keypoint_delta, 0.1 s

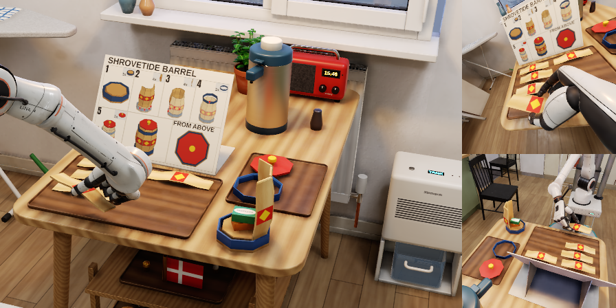R -335 928 1542, -75 59 29, 49 22 84, 32, tips 22 30 177, 21 103 178, 9 64 89, -14 60 80, -31 59 72. Base. Camera 1772, 2 47 88, 100 -4 0

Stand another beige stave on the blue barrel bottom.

R535499473491468530480475497t501513498i501487498m500500500r499502499l501500500
